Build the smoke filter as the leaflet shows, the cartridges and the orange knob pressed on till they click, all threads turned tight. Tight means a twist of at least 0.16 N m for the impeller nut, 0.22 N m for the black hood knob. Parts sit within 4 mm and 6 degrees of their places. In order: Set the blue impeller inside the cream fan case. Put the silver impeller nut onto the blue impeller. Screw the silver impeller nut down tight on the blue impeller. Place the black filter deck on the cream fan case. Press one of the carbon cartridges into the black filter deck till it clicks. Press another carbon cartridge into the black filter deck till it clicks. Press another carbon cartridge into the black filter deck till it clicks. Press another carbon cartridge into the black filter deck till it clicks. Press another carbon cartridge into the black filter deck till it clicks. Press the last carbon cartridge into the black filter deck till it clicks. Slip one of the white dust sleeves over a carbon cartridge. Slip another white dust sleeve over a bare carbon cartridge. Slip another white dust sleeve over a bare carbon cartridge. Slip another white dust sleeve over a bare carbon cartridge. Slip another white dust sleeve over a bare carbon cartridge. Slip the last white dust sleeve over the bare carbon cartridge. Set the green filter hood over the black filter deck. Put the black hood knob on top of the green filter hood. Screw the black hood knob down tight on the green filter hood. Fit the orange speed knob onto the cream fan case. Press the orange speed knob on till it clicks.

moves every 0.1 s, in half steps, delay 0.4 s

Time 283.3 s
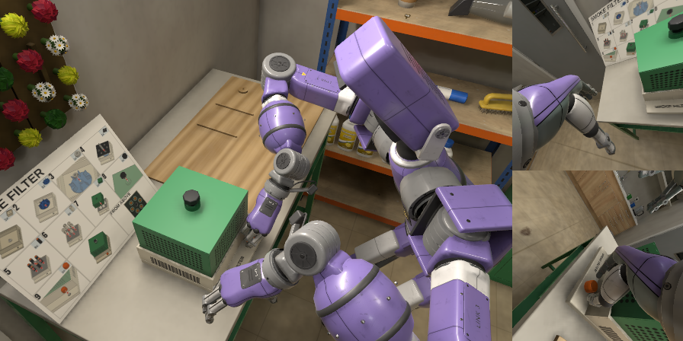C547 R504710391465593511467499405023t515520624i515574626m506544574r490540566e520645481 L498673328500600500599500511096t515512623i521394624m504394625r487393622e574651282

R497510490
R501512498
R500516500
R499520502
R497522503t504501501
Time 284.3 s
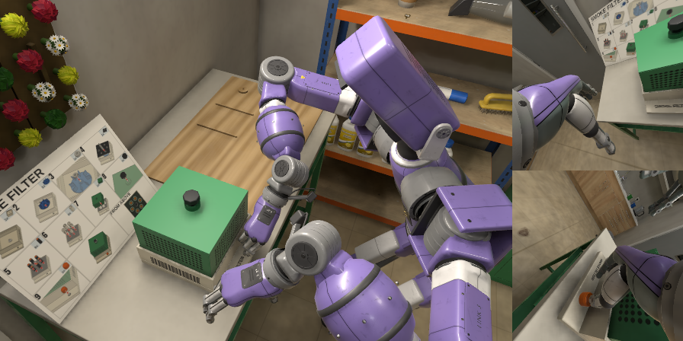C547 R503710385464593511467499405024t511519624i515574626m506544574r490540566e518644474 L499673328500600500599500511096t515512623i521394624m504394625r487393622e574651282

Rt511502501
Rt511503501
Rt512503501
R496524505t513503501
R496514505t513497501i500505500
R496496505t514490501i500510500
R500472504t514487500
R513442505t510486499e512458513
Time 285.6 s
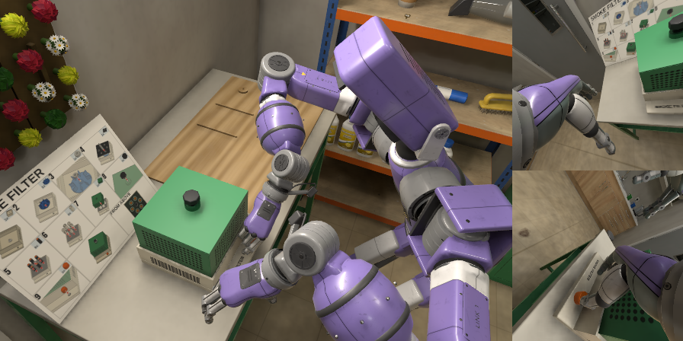C547 R504704386465593511467499405040t526509625i515583626m506544574r490540566e519640476 L498673328500600500599500511096t515512623i521394624m504394625r487393622e574651282

R528464506e514470503
R516480504e510478502
R506492500
R502498501501500498500
hold
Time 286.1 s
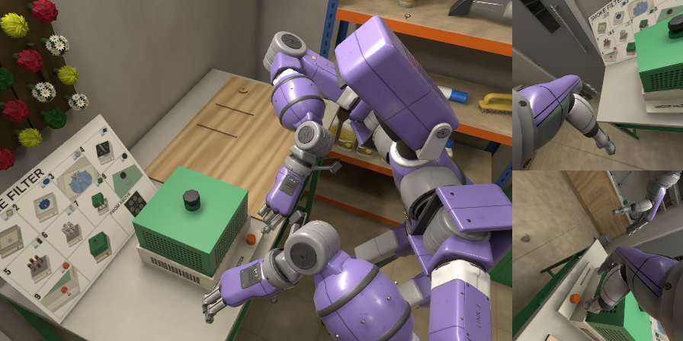C547 R515686388464593511467498405040t515509624i515584626m506544574r490540566e524628479 L498673328500600500599500511096t515512623i521394624m504394625r487393622e574651282

hold
hold
hold
hold
hold
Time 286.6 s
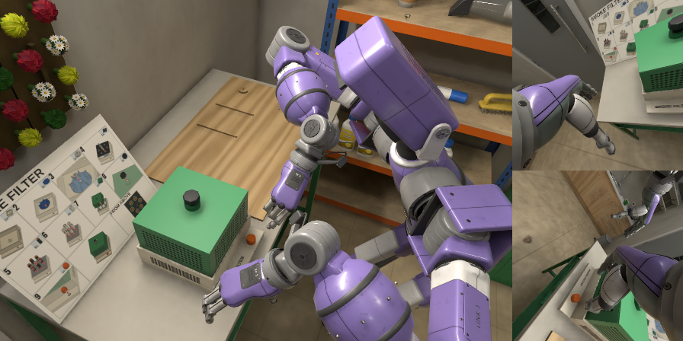C547 R517683389465593511467499406040t515509624i515584626m506544574r490540566e525625479 L498673328500600500599500511096t515512623i521394624m504394625r487393622e574651282

hold
hold
hold
hold
hold
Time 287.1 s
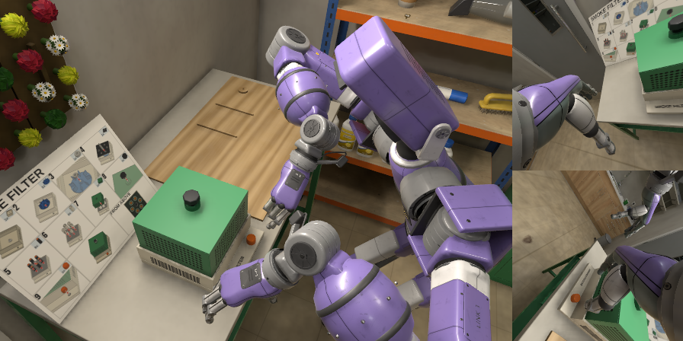C547 R517683389465593511467499406040t515509624i515584626m506544574r490540566e525625479 L498673328500600500599500511096t515512623i521394624m504394625r487393622e574651282

hold
hold
hold
hold
hold
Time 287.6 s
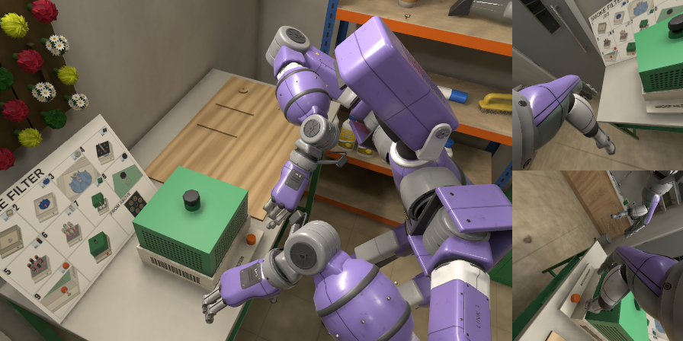C547 R517683389465593511467499406040t515509624i515584626m506544574r490540566e525625479 L498673328500600500599500511096t515512623i521394624m504394625r487393622e574651282

done
